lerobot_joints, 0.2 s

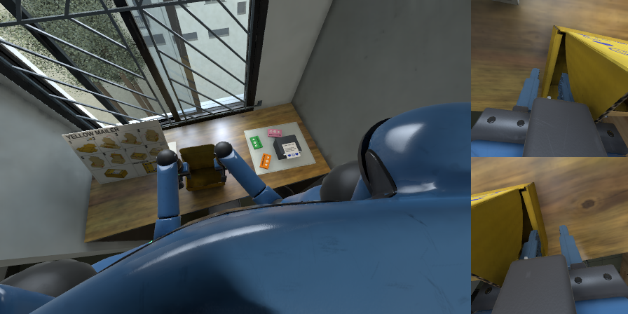R joints -24 0 103 0 -102 32, 402 -67 73, 1 1 -100, -13 -99 -1, 32. L joints -11 1 102 2 -102 4, 433 139 74, 0 -4 -100, -13 -99 4, 32. Torso joints 709. Base. Camera 88 -19 865, 43 -14 -89, -31 -95 0
{"right_j1.pos": -24.4, "right_j2.pos": -0.2, "right_j3.pos": 103.2, "right_j4.pos": 0.4, "right_j5.pos": -102.5, "right_j6.pos": 31.9, "right_grip.pos": 34, "left_j1.pos": -10.8, "left_j2.pos": 0.8, "left_j3.pos": 102.2, "left_j4.pos": 2.3, "left_j5.pos": -102.4, "left_j6.pos": 3.9, "left_grip.pos": 34, "t1.pos": 709.2, "forward.pos": 0.0, "left.pos": 0.0, "turn_left.pos": 0.0}

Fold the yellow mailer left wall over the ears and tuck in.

{"right_j1.pos": -24.6, "right_j2.pos": -0.1, "right_j3.pos": 102.2, "right_j4.pos": 0.0, "right_j5.pos": -101.8, "right_j6.pos": 32.0, "right_grip.pos": 34, "left_j1.pos": -9.5, "left_j2.pos": 1.2, "left_j3.pos": 102.3, "left_j4.pos": 1.0, "left_j5.pos": -103.7, "left_j6.pos": 2.4, "left_grip.pos": 34, "t1.pos": 708.8, "forward.pos": -0.1, "left.pos": 0.0, "turn_left.pos": 0.0}
